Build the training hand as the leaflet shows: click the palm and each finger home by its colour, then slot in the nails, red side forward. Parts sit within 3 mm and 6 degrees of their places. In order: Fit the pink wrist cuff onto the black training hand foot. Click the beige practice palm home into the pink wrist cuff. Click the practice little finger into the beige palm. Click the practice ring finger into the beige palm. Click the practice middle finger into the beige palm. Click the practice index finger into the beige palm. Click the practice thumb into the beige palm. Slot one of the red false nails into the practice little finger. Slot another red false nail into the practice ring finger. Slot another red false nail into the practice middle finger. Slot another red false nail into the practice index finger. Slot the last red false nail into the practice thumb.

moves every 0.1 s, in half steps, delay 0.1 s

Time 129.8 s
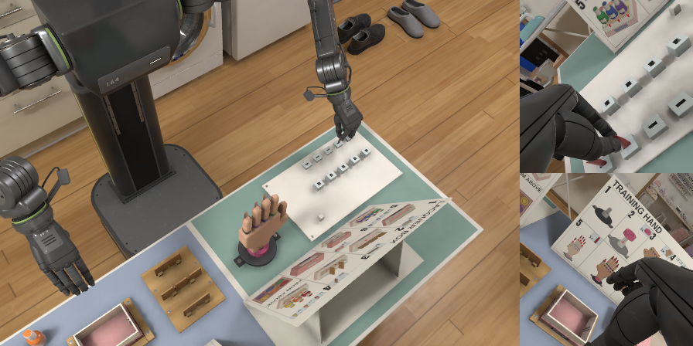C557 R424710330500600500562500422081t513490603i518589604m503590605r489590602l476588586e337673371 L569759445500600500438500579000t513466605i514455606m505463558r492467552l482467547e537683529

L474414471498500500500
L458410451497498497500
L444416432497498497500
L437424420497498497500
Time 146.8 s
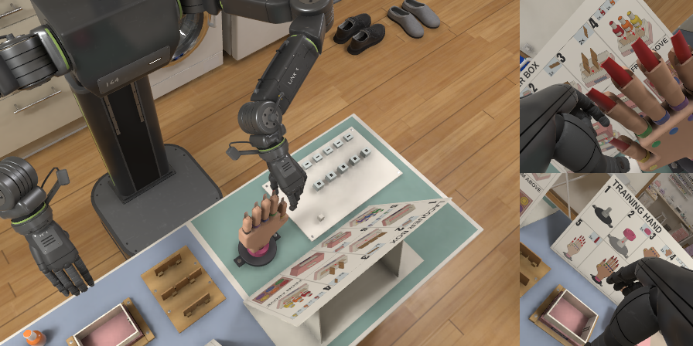C557 R424710330500600500562500422081t513490603i518589604m503590605r489590602l476588586e337673371 L524726375505600495437507577026t513487604i513434605m505463562r491466555l482467550e537669465

L499458506
L496440518501500502500
L493428529503500503500e500458525
L488412544505502505500e494430536
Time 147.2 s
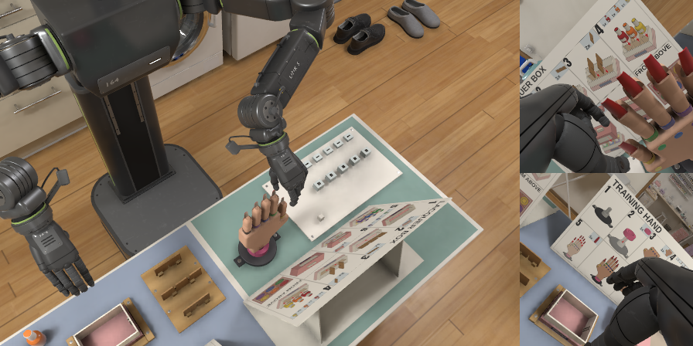C557 R424710330500600500562500422081t513490603i518589604m503590605r489590602l476588586e337673371 L524720376505600495437506577026t513487604i513434605m505463562r491466556l482467550e537666466

L485402554507502506500e487410546
L486410552507502506500e486420544
L488428542e486438536
L494458527503500503500e491464521
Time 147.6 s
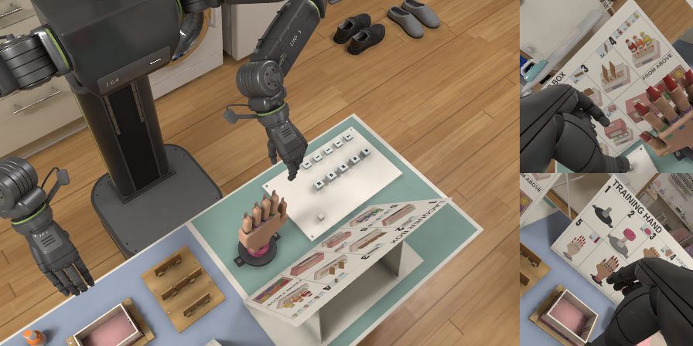C557 R424710330500600500562500422081t513490603i518589604m503590605r489590602l476588586e337673371 L521704384502600498438503578026t513487604i513434605m505463562r491466556l482467550e536653473

hold
hold
hold
hold
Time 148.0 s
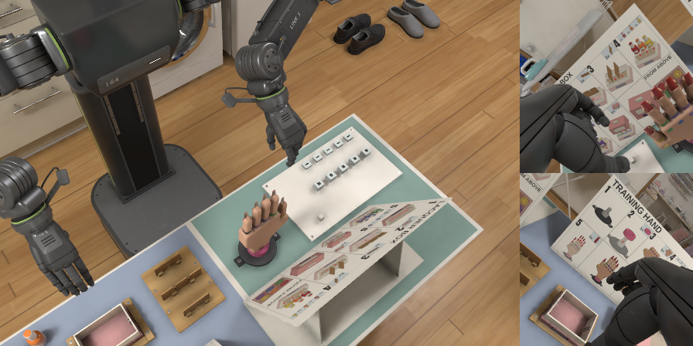C557 R424710330500600500562500422081t513490603i518589604m503590605r489590602l476588586e337673371 L521699387501600500438501578026t513487604i513434605m505463562r491466556l482467550e535649476

hold
hold
hold
hold
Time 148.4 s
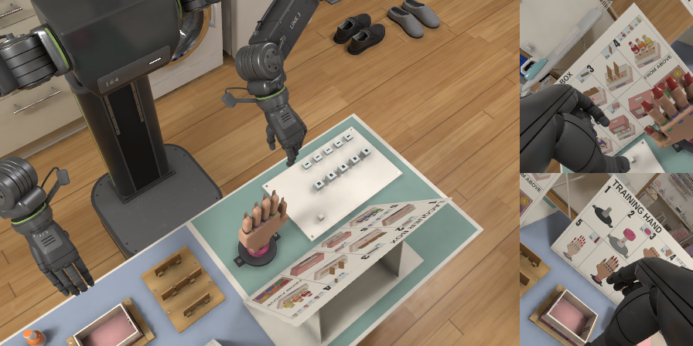C557 R424710330500600500562500422081t513490603i518589604m503590605r489590602l476588586e337673371 L520699387501600500438501578026t513487604i513434605m505463562r491466556l482467550e535648476

hold
hold
hold
